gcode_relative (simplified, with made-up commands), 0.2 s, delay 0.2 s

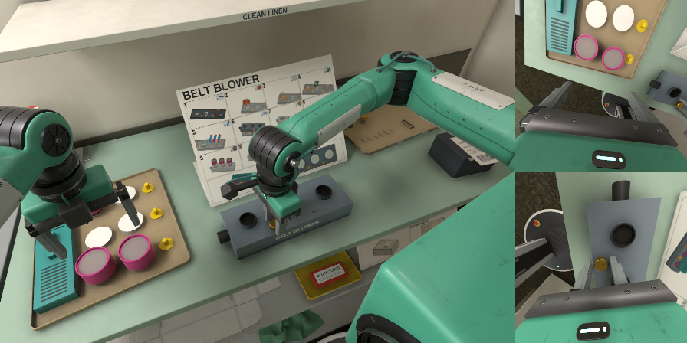R 420 76 65, 0 0 -100, 100 -2 0, 34. L 491 389 187, 0 0 -100, 0 -100 0, 110. Base. Camera 96 294 610, 62 -35 -70, -52 -85 -4

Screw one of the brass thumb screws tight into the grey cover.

T1 G91 G1 X-0.1 Y0.0 Z0.0 A0.2 B-0.4 C23.8 S34.2
